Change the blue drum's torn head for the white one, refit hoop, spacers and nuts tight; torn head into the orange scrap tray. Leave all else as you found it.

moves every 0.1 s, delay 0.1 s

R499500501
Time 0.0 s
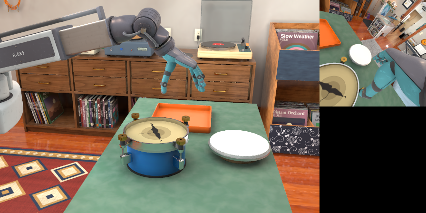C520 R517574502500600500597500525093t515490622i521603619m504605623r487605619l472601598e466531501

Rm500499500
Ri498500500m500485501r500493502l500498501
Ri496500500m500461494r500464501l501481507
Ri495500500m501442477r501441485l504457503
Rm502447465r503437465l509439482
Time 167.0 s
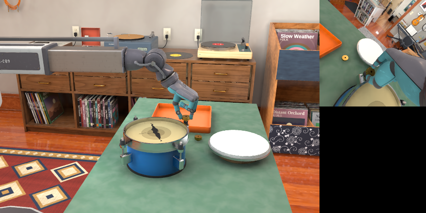C520 R524609530499600499600501501004t516529622i515565622m507532574r492528567l483530558e471561532

R500500501502444500500
R500500501502444500500
R500499501502448500500m500501498r500501497
R500498501502467500500
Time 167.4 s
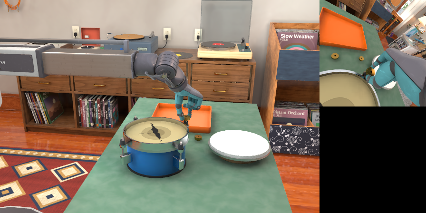C520 R524609530500600498568501573004t516529622i515565622m507532572r492528565l483531557e481560515

R500497501
R500497501
hold
hold
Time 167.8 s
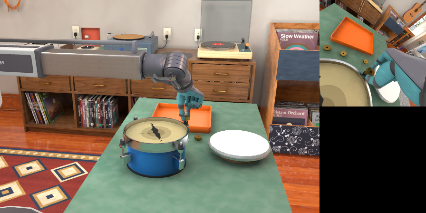C520 R524608530500600499553501585005t516529622i515564622m507533570r492529564l483531557e488560511

R500500501500499500500t500508498i501492499r500500499
R500502501t500501500i500501500r500500501l501500500
Rt500499500r499500500l501500500
R500502500500504501500i500501500r500500499l499500500
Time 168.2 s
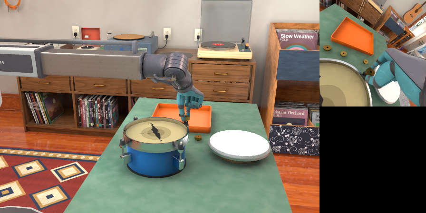C520 R524608530500600499552500586007t516527623i515565623m507533570r492529565l483531557e488560511

R500502500500523501500t500500499i500501500r500500499l499500500
R500502500499543500500t500499500i500501500
R500501500499553500500t500498500i500503500l501500500
R500501499499555500500t501498500
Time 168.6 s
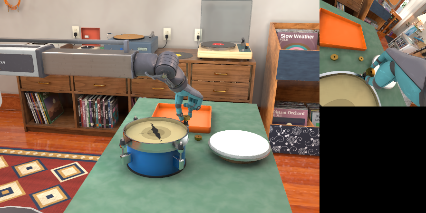C520 R524609530499600499582501557010t516525623i515567623m507533570r492529564l482531556e481561515

R500501499499556499500
R500501499499556499500t500498499i500502500m500501504r500501506l500499505
R500501500499555499500t499499499m500501510r499501506l500499507
R500501500498556500500m500500510l500500507
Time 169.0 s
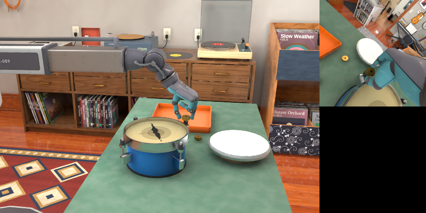C520 R524609530499600501598501480013t516523622i515569623m507533572r492529567l483530558e471560532

R500501499498556500500t499501500m499502510r499500506l500501505
R501501499498556500500i500501500m499503505r500500505l500502508
R500501499498556500500m499503506r500500505
R500501500498552501500m500501503r500501503
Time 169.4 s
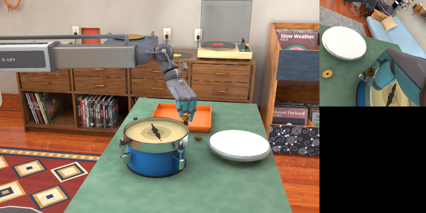C520 R523608530500600502552501415014t515524622i516571623m506535583r492530575l482531566e478560549

R500501500498533501500m500501502r500501502
R501501500499513501500m500500502l500501502
hold
Rt500501500i499502500
